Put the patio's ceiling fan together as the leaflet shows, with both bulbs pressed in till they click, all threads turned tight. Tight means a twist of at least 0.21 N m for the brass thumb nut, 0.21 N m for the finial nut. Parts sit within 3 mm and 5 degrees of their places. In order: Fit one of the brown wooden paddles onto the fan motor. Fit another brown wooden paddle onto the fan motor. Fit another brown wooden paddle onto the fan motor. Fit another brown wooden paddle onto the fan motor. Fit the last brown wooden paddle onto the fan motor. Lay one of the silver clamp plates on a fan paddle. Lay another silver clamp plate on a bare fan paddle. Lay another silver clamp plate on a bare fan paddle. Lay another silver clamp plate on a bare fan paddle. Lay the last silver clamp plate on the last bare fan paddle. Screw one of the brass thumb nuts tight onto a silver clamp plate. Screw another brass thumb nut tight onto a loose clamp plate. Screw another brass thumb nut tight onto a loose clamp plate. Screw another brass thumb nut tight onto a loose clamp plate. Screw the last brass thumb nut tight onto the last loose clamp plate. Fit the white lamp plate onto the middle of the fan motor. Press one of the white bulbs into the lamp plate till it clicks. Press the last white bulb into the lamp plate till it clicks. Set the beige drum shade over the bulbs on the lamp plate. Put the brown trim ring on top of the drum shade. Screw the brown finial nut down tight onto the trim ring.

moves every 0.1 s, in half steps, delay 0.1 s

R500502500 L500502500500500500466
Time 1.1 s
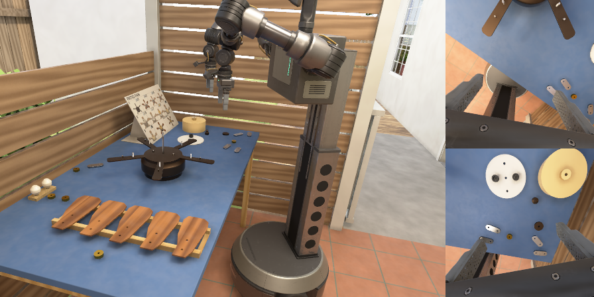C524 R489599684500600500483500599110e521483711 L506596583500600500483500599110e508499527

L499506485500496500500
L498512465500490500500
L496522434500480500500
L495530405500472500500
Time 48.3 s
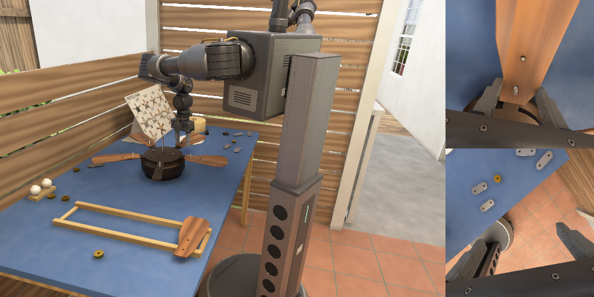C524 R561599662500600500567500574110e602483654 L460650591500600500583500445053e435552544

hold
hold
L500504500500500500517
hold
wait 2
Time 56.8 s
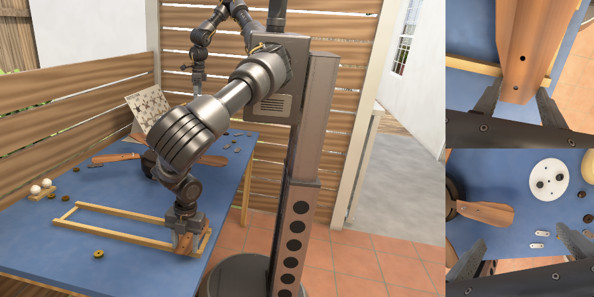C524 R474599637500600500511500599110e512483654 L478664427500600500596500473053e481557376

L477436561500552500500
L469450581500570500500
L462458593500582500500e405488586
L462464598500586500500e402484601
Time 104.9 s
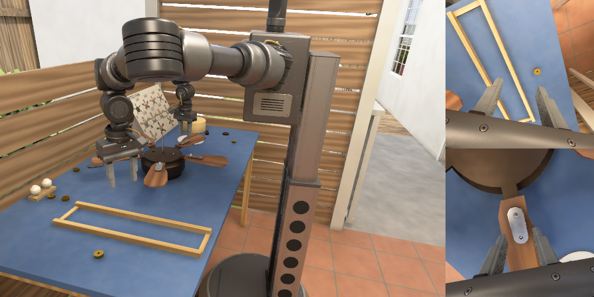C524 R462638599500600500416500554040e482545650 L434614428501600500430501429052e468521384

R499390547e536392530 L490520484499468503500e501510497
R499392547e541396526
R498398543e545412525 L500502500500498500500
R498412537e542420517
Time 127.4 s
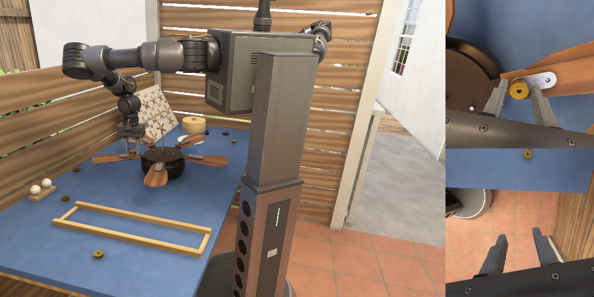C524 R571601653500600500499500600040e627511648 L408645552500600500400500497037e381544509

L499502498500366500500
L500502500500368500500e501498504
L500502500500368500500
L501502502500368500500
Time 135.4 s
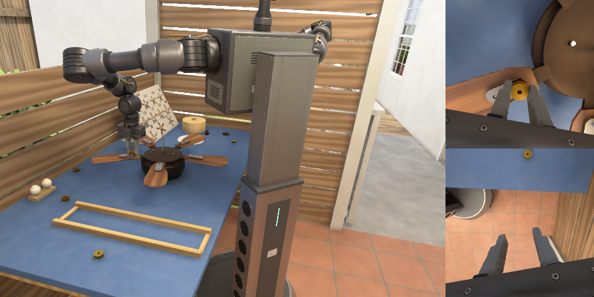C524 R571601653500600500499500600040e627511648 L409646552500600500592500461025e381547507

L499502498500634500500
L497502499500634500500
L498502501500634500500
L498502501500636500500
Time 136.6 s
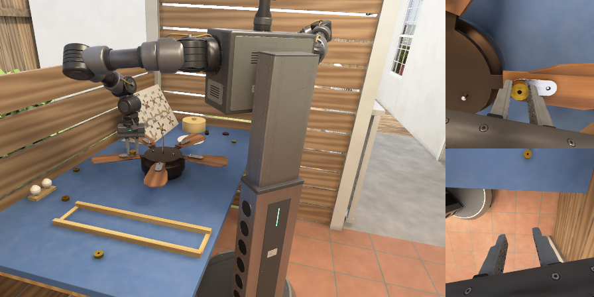C524 R571601653500600500499500600040e627511648 L409646552500600500400500503025e381545509

L501504502500636500500e497492503
L501504502502638499500
L501504502502636499500
L501504502500636500500e500494506
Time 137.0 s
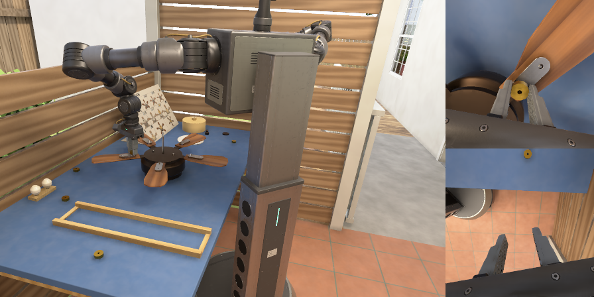C524 R571601653500600500499500600040e627511648 L408646552500600500431500573025e381544509

L501504502500634500500
L501504502500628500500
L501504502500586500500
hold
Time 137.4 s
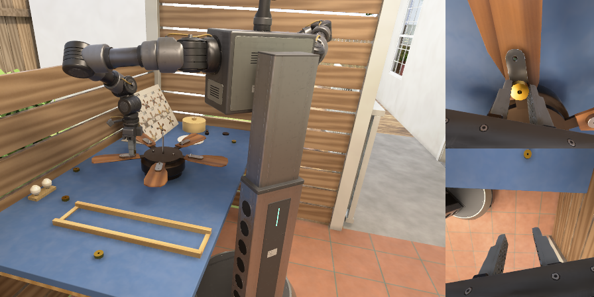C524 R571601653500600500499500600040e627511648 L408646552500600500509500600025e381543510

hold
hold
L502504499500450500512e497496499
L502504499500402500500
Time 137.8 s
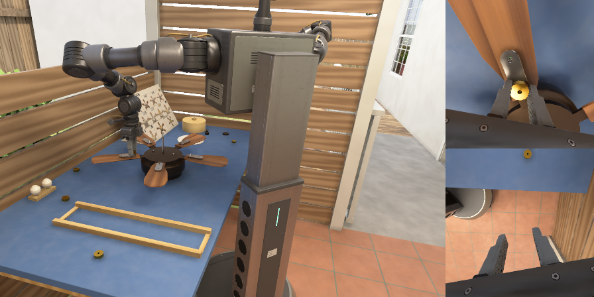C524 R571601653500600500499500600040e627511648 L408646552500600500517500599025e381543510

L500504500500368500500
L501502502500364500500
L500502500500366500500e498500494
L500500500502364499500
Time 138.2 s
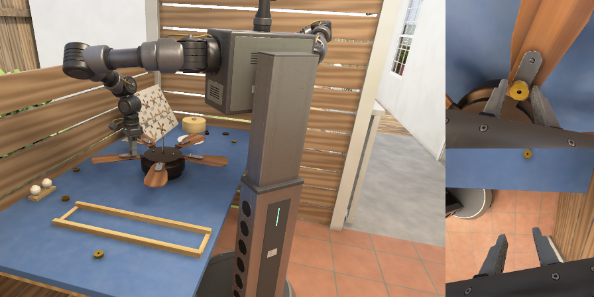C524 R571601653500600500499500600040e627511648 L409646552500600499439500579037e381544510

L500502500500364500500
L499502498500364500500
L500502500500364500500e502504499
L500502500501366502500
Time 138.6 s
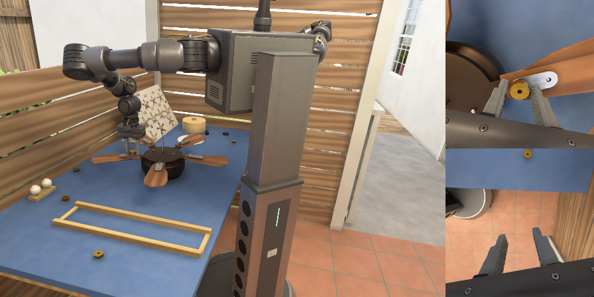C524 R571601653500600500499500600040e627511648 L408646552500600500400500502037e381545509

L500502500500366500500
L500502500500366500500
L499502498500366500500e499498498
L500502500500364500500
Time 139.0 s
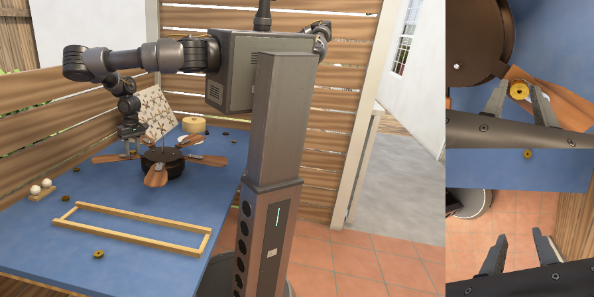C524 R571601653500600500499500600040e627511648 L408646552500600500445500417037e381546508

L502502499500366500500
L500502500500366500500
L500502500500366500500
L500502500500366500500e500500500
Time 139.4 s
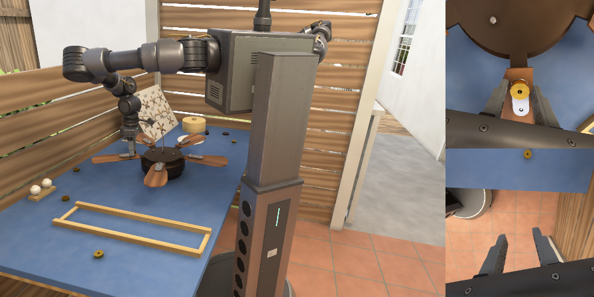C524 R571601653500600500499500600040e627511648 L408646552500600500519500402037e381546507

L500502500500366500500
L501502502500366500500
L500502500499366498500
L502502499499364498500
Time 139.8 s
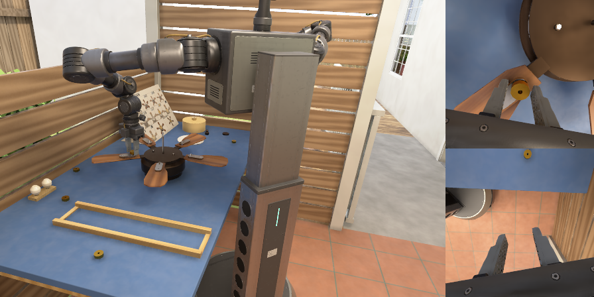C524 R571601653500600500499500600040e627511648 L408646552500600500588500453037e381547507

L500502500500366500500e500500500
L500502500500364500500
L500502500500366500500
L501502497500380500479
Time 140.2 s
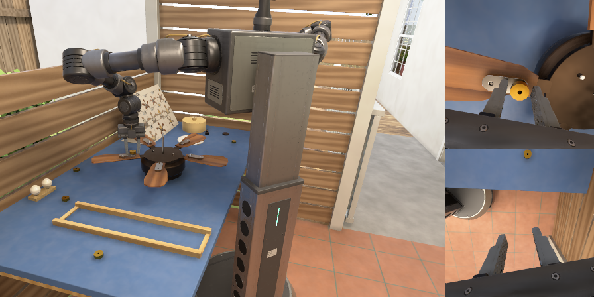C524 R571601653500600500499500600040e627511648 L409646552500600500588500548037e381548506

L499502498500462500500
L500502500500556500500e499494504
L500502500500618500500
L500502500500634500500
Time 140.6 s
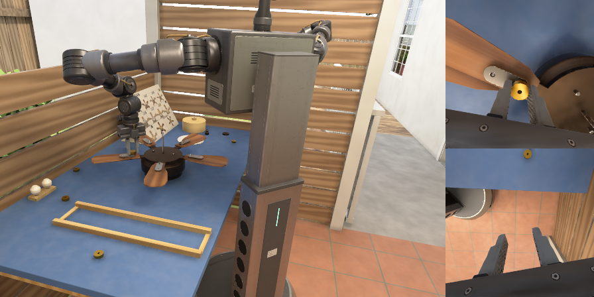C524 R571601653500600500499500600040e627511648 L409646552500600500588500547025e381549506

L500502500500636500500
L500504500500636500500e498490507
L500504500500636500500
L500504500500634500500
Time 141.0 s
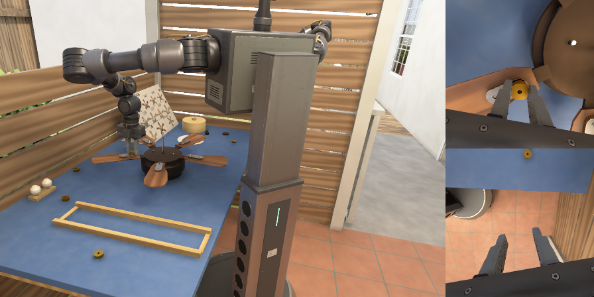C524 R571601653500600500499500600040e627511648 L409646552500600500592500461025e381548507

L500504500500634500500
L500504500500634500500
L500504500500636500500e499494504
L500504500500634500500
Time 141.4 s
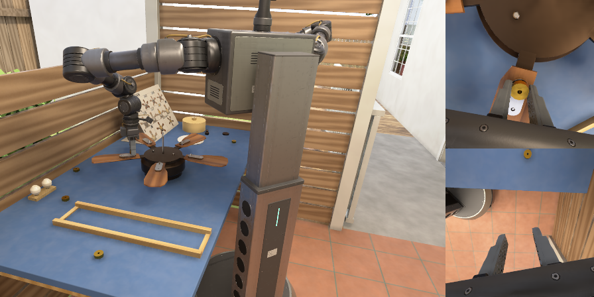C524 R571601653500600500499500600040e627511648 L409646552500600500528500404025e381547507

L500504500500634500500
L498504501500636500500
L498504501500636500500e499494504
L498504501500636500500
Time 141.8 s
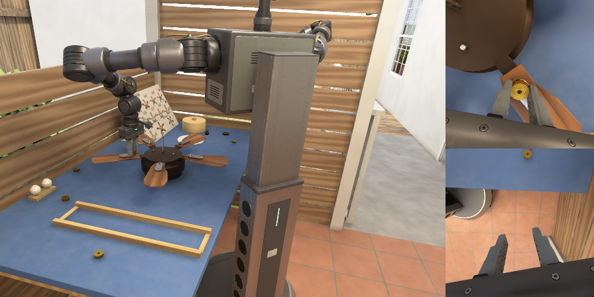C524 R571601653500600500499500600040e627511648 L409646552500600500434500425025e381546508

L500504500500636500500
L500504500500634500500e499494503
L500504500500636500500
L500504500500634500500
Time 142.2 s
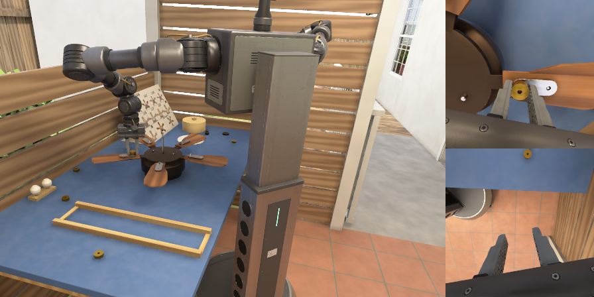C524 R571601653500600500499500600040e627511648 L409646552500600500400500503025e381545509

L500504500500636500500e499492504
L500504500500636500500
L500504500499636498500
L500504500499636498500
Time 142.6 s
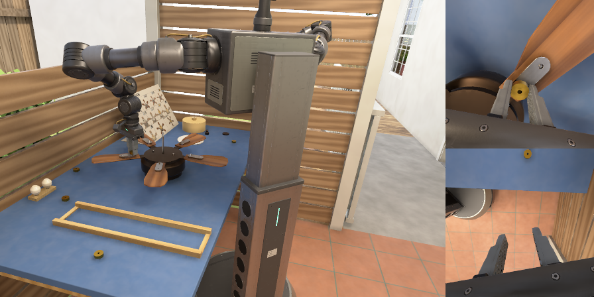C524 R571601653500600500499500600040e627511648 L409646552500600500431500573025e381544510

L500504500500634500500e500492506
L500504500500626500500
L500504500500588500500
hold
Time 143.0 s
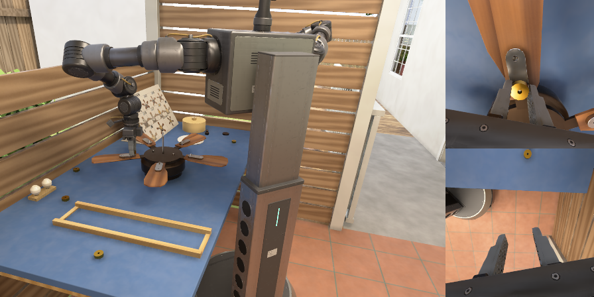C524 R571601653500600500499500600040e627511648 L409646552500600500509500600025e381543510

hold
hold
L500504500500450500512
L500504500500400500500
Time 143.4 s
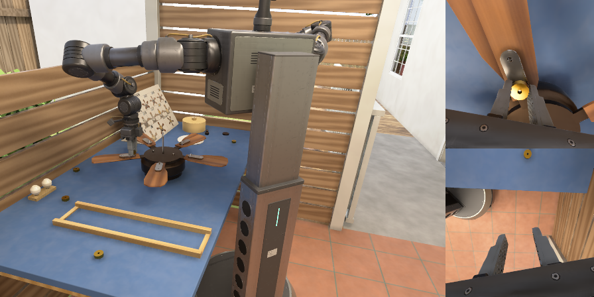C524 R571601653500600500499500600040e627511648 L409646552500600500517500599025e381543510

L500504500500366500500
L500502500500366500500e500500500
L500500500500364500500
L500502500500364500500
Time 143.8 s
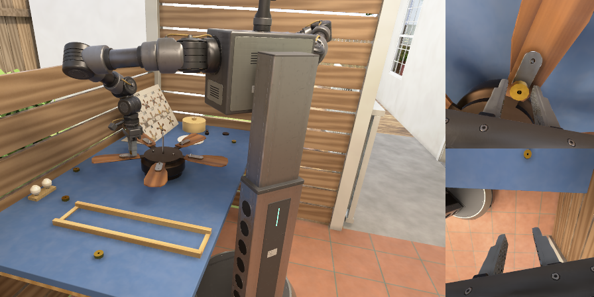C524 R571601653500600500499500600040e627511648 L408647552500600500439500579037e381544510

L500502500500364500500
L500502500500364500500
L500502500500366500500e499500496
L500502500500364500500
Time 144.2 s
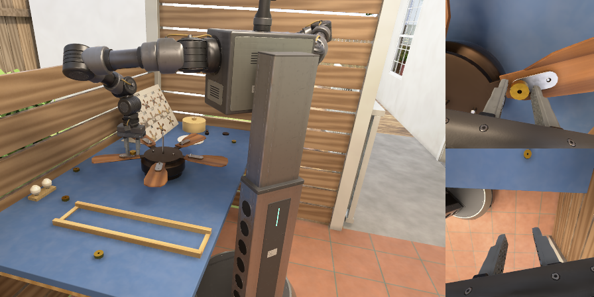C524 R571601653500600500499500600040e627511648 L409646552500600500400500501037e381545509

L500502500500366500500
L500502500500366500500
L500502500500366500500e502504499
L500502500500364500500
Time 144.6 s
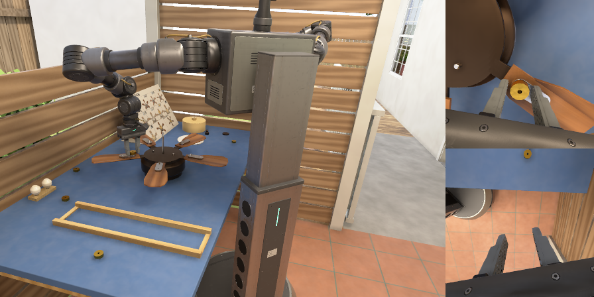C524 R571601653500600500499500600040e627511648 L408647552500600500436500424037e381546508

L500502500500364500500
L502504499500364500500
L500502500500366500500e501500502
L502502499498364501500
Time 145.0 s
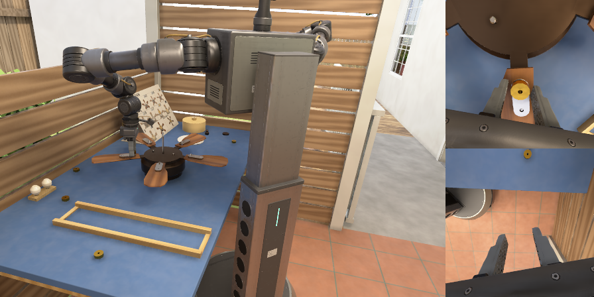C524 R571601653500600500499500600040e627511648 L409647552500600500519500402037e381547507

L500502500500364500500
L500502500500364500500
L499502498500366500500
L500502500500366500500e500500500
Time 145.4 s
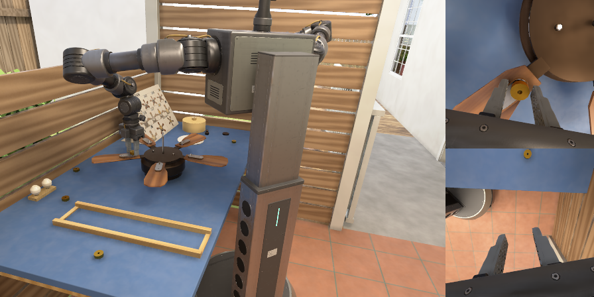C524 R571601653500600500499500600040e627511648 L408647552500600500588500453037e381548507

L500502500500364500500
L500502500500364500500
L500502500500366500500
L500502500500380500479e499500498
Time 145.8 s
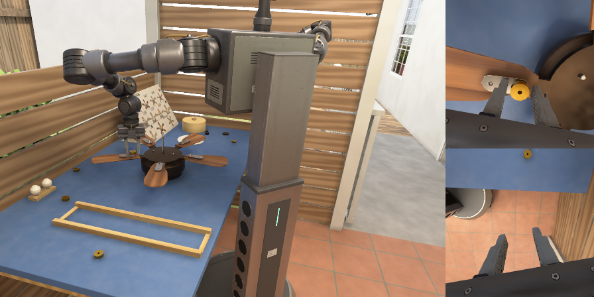C524 R571601653500600500499500600040e627511648 L409647552500600500587500549037e381549506

L500502500500460500500
L500502500500552500500
L500502500500614500500
L500502500500630500500
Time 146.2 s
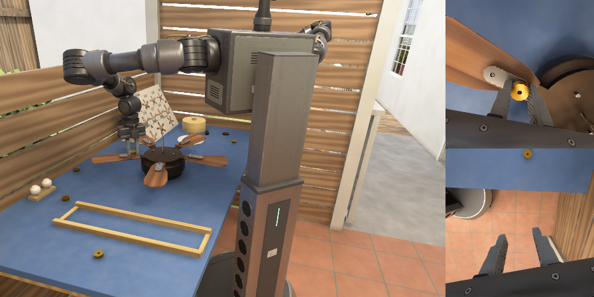C524 R571601653500600500499500600040e627511648 L409647552500600500587500550025e381549507

L500502500500632500500e497488503
L500502500500630500500
L500502500500632500500
L500502500500630500500
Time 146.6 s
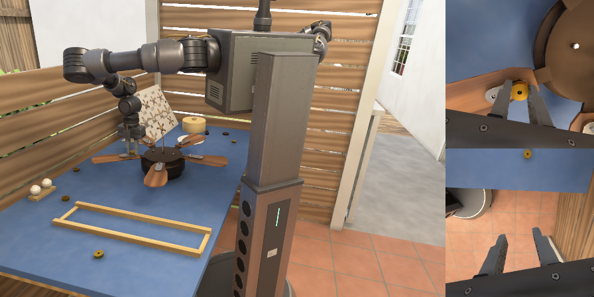C524 R571601653500600500499500600040e627511648 L409647552500600500594500466025e381547507

L500502500500630500500
L500502500500630500500e499492503
L498500501500630500500
L498500501500630500500
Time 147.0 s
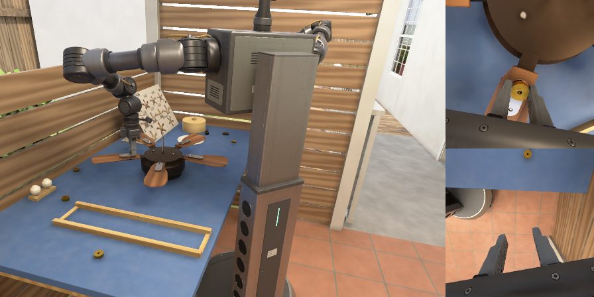C524 R571601653500600500499500600040e627511648 L409647552500600500536500407025e381547507

L498500501500628500500
L498500501500628500500e499492504
L498500501500630500500
L498500501500630500500
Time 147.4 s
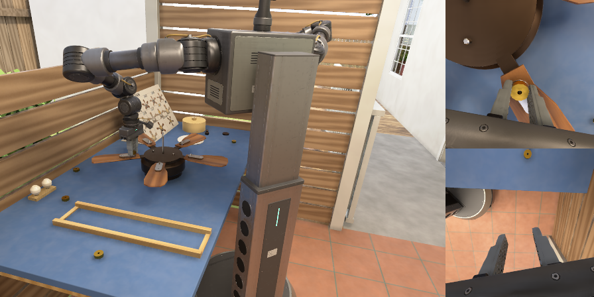C524 R571601653500600500499500600040e627511648 L409647552500600500454500411025e381546508

L498500501500630500500
L498500501500630500500e500490506
L498500501500630500500
L498500501500632500500
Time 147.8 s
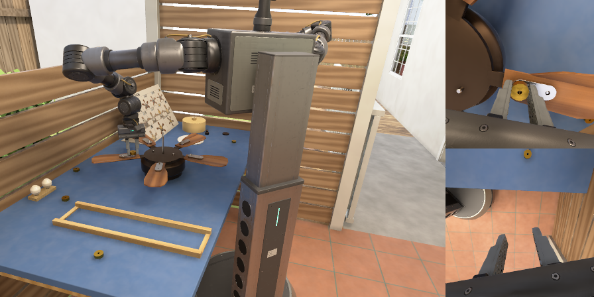C524 R571601653500600500499500600040e627511648 L409647552500600500403500476025e381545508

L500500500500634500500
L500500500500628500500
L500500500500586500500e499494503
L500502500500542500500
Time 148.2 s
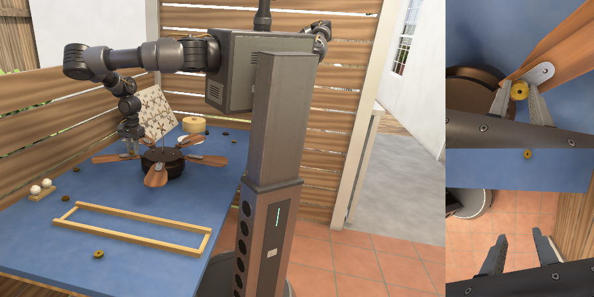C524 R571601653500600500499500600040e627511648 L409647552500600500416500554027e381545509

hold
hold
hold
L500502500500546500500
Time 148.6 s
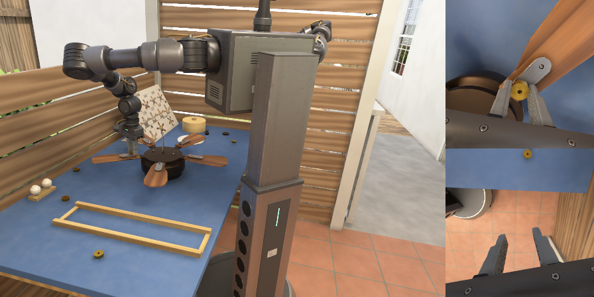C524 R571601653500600500499500600040e627511648 L409647552500600500422500563025e381544510

L500502500500588500500
L500502500500580500500e499492503
L500502500500544500500
hold
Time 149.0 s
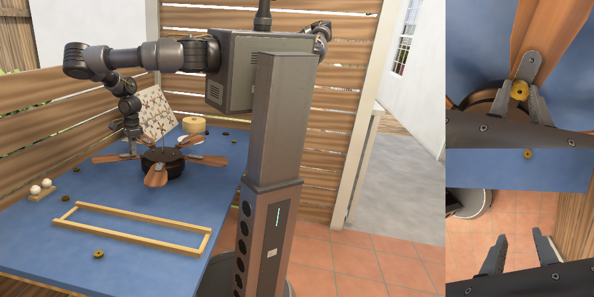C524 R571601653500600500499500600040e627511648 L409647552500600500453500588027e381544510

hold
hold
L500502500500502500515
hold
hold
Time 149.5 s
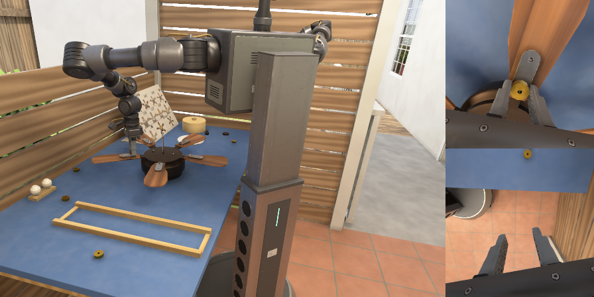C524 R571601653500600500499500600040e627511648 L409647552500600500455500589032e381543510

hold
L500490500
L498468501
L482452502500494500510
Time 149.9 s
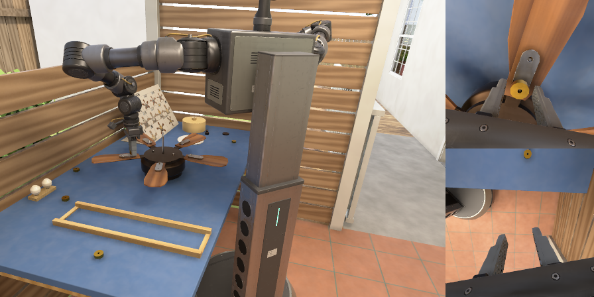C524 R571601653500600500499500600040e627511648 L409645552500600500455500589041e381543510

L453450504500482500500
L419466505500468500500
L388482507500458500500
L374498509500454500500
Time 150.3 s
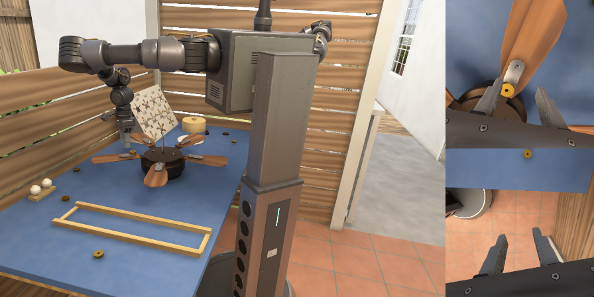C524 R571601653500600500499500600040e627511648 L398637553500600500443500582051e380538505

L368502509500452500500
L370510511500450500500e499498511
L372518510500448500500e500504525
L377536511501448502500e500514544
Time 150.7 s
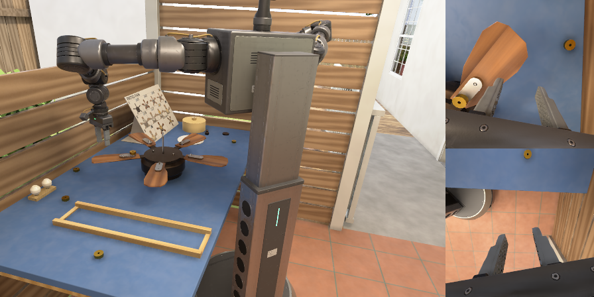C524 R571601653500600500499500600040e627511648 L370638555501600500417501556051e380538504

L386558507499448503500
L395578509499448503500
L405592507501450502500
L422596508501456502500
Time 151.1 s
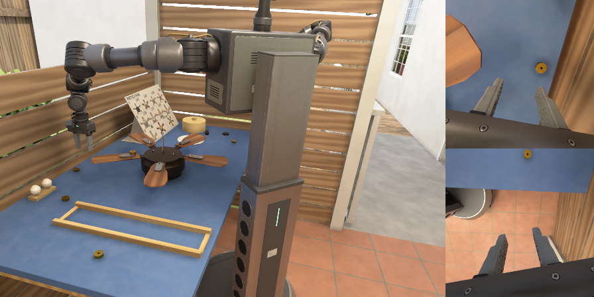C524 R571601653500600500499500600040e627511648 L352648556501600500404501529051e381543513

L441594506501464502500
L463584504501476502500
L482570502
L494548502
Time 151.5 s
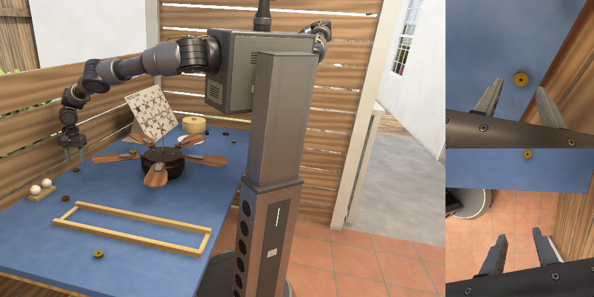C524 R571601653500600500499500600040e627511648 L341664557501600500400501508051e387559530

L498526501
hold
L500504500
hold
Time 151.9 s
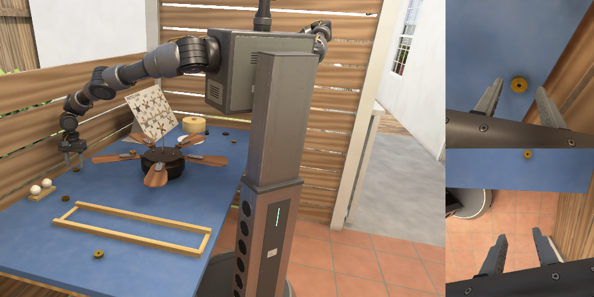C524 R571601653500600500499500600040e627511648 L341669557500600500400500508051e391566534

L500504500
L501514502
L501524504
L501530502
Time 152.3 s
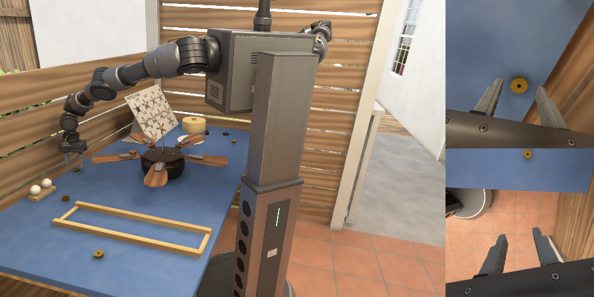C524 R571601653500600500499500600040e627511648 L341670557500600500400500508051e391567535

L501528502500500500463
L500518500
hold
hold
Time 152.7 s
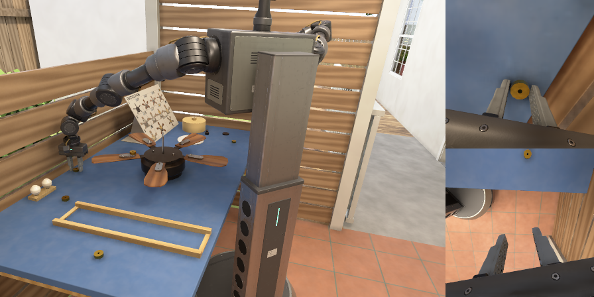C524 R571601653500600500499500600040e627511648 L341674558500600500400500508026e396574538

hold
hold
L500498500
L500478500500498500500
L504456501500492500500
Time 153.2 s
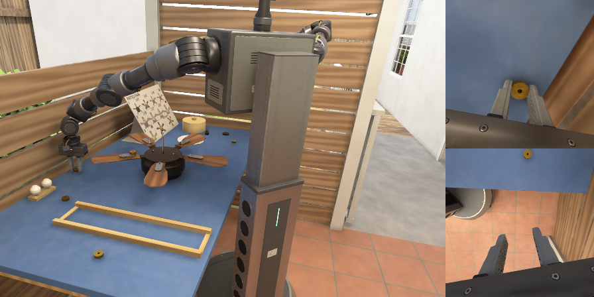C524 R571601653500600500499500600040e627511648 L341674558500600500400500508025e396574538

L522442509500464500500
L547442520500432500500
L565450528500404500500
L572464532499392498500
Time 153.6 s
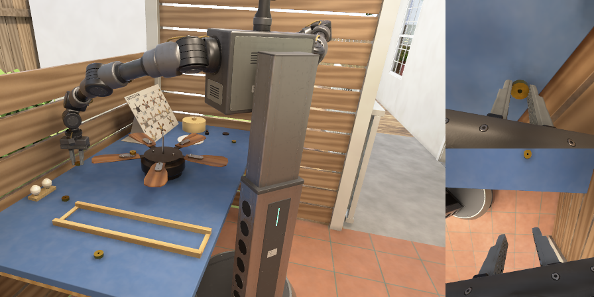C524 R571601653500600500499500600040e627511648 L346663560499600500402499478025e386559525

L575474533499386498500
L575478533499386498500
L574478532500386500500
L574478532500386500500
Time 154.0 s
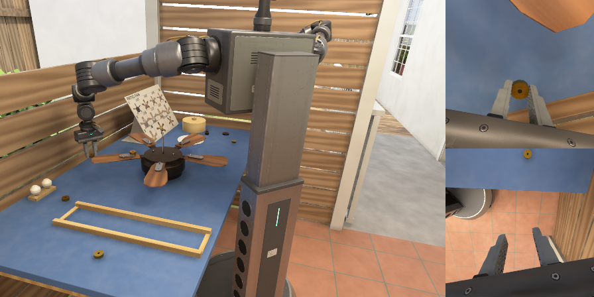C524 R571601653500600500499500600040e627511648 L359658566500600500435500424025e385559520

L574478532500386500500
L574478532501386497500
L574480532499384498500e501500510
L572478532500384500500e498484520
